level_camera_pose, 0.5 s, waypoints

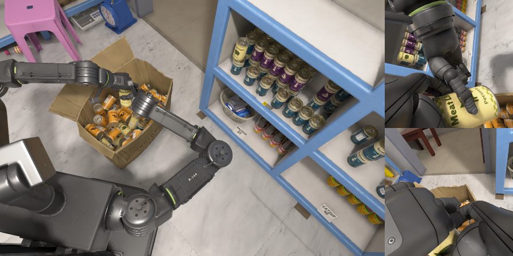R -207 794 542, -82 50 28, 53 47 70, 47, tips 13 10 104, 20 70 105, 5 71 105, -9 34 53, -18 33 48. L -211 778 557, -8 92 38, -99 -4 -13, 45, tips 12 -9 104, 20 -68 105, 5 -65 106, -9 -36 47, -18 -35 42. Base. Camera 1364, 6 89 45, 100 -7 0
R448698386418550528553547570047t500500500i500500500m500500500r500500500l500500500 L447695389492592538401496487045t500500500i500500500m500500500r500500500l500500500 B500500500

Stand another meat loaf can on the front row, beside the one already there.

R448698386418550528553547570032t503535490i498481497m500481495r500500497l500500496 L447694389492592538401496487060t501508500i500492500m500491500r500501501l500500501
